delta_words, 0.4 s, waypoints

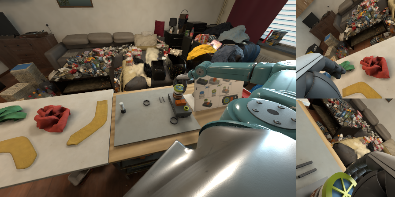R 223 445 561, 0 100 2, -53 -2 85, 71, tips 15 3 124, 21 88 125, 4 90 125. L -456 69 55, 0 100 0, 67 0 -75, 96, tips 15 12 123, 21 -106 124, 4 -106 125. Head -42 45. Camera 595, 0 70 71, 100 0 0

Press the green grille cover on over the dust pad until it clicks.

R right 1 up 1 tipnear 1 close 14t502533497i499482500m501489500 L right 1 away 3 tipaway 0 E500500
